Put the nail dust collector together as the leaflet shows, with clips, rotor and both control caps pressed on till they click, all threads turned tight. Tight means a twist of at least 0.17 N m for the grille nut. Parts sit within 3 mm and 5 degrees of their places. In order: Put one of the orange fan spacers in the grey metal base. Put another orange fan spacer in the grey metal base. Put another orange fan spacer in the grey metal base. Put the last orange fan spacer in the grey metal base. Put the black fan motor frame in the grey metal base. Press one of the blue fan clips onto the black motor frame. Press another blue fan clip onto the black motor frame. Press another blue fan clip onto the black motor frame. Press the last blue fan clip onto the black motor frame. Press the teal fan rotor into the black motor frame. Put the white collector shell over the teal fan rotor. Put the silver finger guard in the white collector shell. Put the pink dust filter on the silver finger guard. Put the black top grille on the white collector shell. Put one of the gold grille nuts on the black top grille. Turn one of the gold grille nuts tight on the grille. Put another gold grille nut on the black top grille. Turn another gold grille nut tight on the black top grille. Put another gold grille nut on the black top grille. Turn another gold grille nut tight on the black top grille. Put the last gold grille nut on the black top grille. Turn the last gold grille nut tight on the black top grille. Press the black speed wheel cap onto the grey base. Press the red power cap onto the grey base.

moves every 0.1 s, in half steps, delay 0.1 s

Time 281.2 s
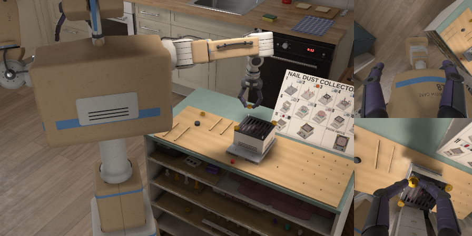C534 R576744632500600499597500475018t500483645i500518646e570649585 L400647607500600500597500522126t500575646i500426647e361581563

R496496498
hold
hold
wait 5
R498510496
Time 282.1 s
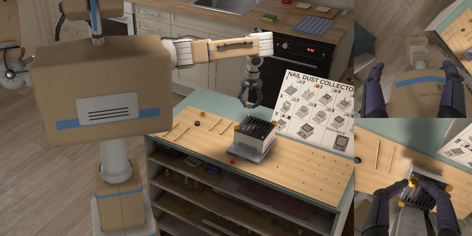C534 R576744633500600499597500475018t500483645i500518646e570649586 L400647607500600500597500522126t500575646i500426647e361581563

R498524494
R500528492
R500526494
R498520496
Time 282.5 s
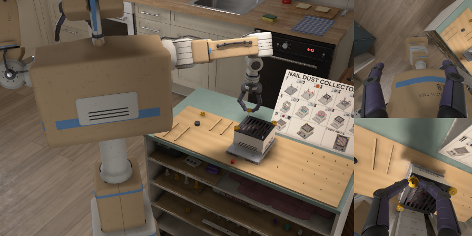C534 R576750632500600499597500475018t500483645i500518646e570650587 L400647607500600500597500522126t500575646i500426647e361581563

R498514496
R498512496
R498510498
R498504498
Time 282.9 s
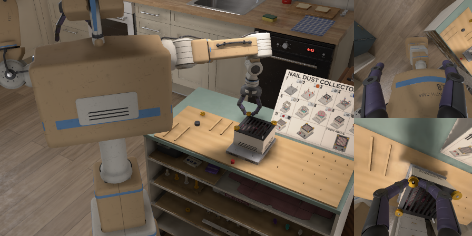C534 R576754632500600499597500475018t500483645i500518646e569652588 L400647607500600500597500522126t500575646i500426647e361581563

hold
hold
R498498498500548500500
R498498498500598500500
R498498498500614498500
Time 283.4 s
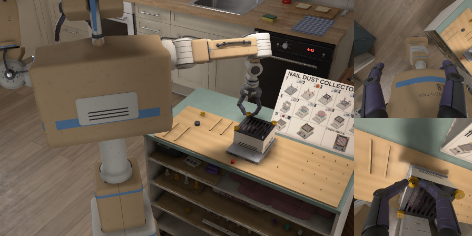C534 R576754632499600499592500461018t500483645i500518646e569652589 L400647607500600500597500522126t500575646i500426647e361581563

R498498498500614498500
R500498498500616498500
R500498498500616500500
R500498498500616500500
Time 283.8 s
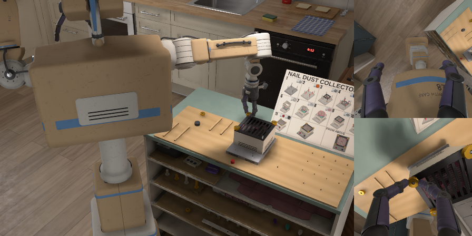C534 R576754632500600499530500404018t500483645i500518646e569652589 L400647607500600500597500522126t500575646i500426647e361581563

R500498498500614498500
R500498498500614498500
R502498498500616500500
R502498496500614500500
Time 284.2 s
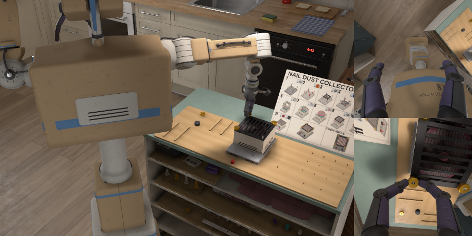C534 R576754632500600500445500417018t500483645i500518646e569653589 L400647607500600500597500522126t500575646i500426647e361581563

R500498496500616500500
R500498496498616500500
R500498496498616500500
R500498496500614498500
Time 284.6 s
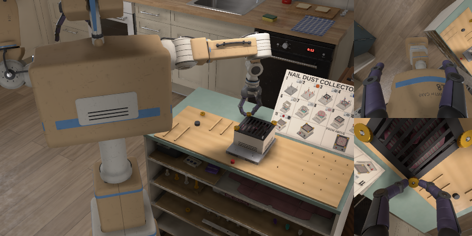C534 R576754632499600499400499490018t500483645i500518646e569653589 L400647607500600500597500522126t500575646i500426647e361581563

R500496494500616498500
R500496494500616500500
R498498494500614500500
R498498494500616498500
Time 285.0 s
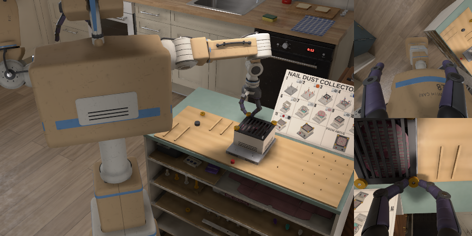C534 R576754632500600500429500570018t500483645i500518646e569653588 L400647607500600500597500522126t500575646i500426647e361581563

R498496494500618498500
R498496496500616500500
R498498496500616500500
R496498496500614500500t500507498i500487495
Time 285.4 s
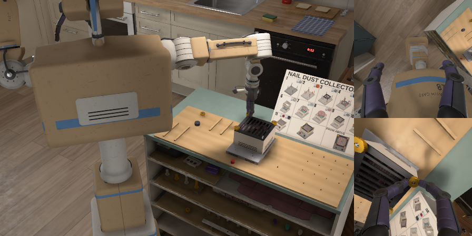C534 R576754632500600500509500600018t500483645i500518646e569652588 L400647607500600500597500522126t500575646i500426647e361581563

R496496496500616500500
R498496496500616500500
R496498496500606500500
R496498496500566500500
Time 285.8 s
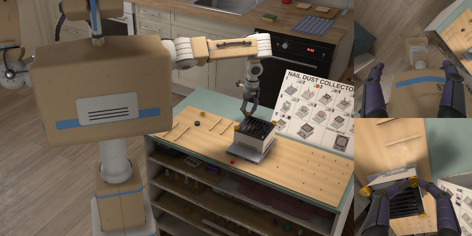C534 R576754632500600500583501556018t500483646i500518646e569652588 L400647607500600500597500522126t500575646i500426647e361581563

R498496496
hold
hold
Rt500504499i500494498
Rt500501500i500499500
